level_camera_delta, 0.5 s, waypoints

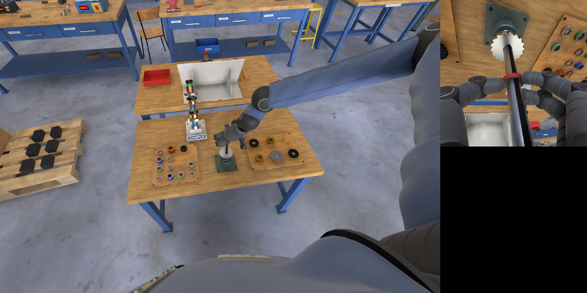R 29 728 593, -30 89 35, -91 -16 -38, 24, tips 0 -26 159, 15 21 160, -15 20 160. Base. Head -11 52. Camera 931, 0 79 61, 100 0 0

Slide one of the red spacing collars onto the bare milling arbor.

R498583500500500500485t500503499i500498499m500499500 B500500500
